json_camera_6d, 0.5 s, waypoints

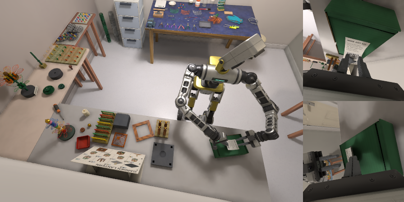R 562 323 1098, 77 52 38, -62 46 64, 0. L 645 306 1080, -69 43 59, 11 86 -50, 26. Base. Camera 1232, -2 -50 -86
{"right": {"position": [0.562, 0.323, 1.098], "rotation": [-0.160, 0.723, -0.672, -0.621, 0.455, 0.638], "gripper": 0.000}, "left": {"position": [0.645, 0.306, 1.080], "rotation": [0.718, 0.278, 0.638, 0.112, 0.858, -0.501], "gripper": 0.026}, "base": [0.000, 0.000, 0.000]}

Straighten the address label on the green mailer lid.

{"right": {"position": [0.559, 0.328, 1.106], "rotation": [-0.161, 0.723, -0.672, -0.622, 0.455, 0.638], "gripper": 0.001}, "left": {"position": [0.615, 0.321, 1.100], "rotation": [0.718, 0.278, 0.638, 0.114, 0.857, -0.502], "gripper": 0.026}, "base": [0.000, 0.000, 0.000]}
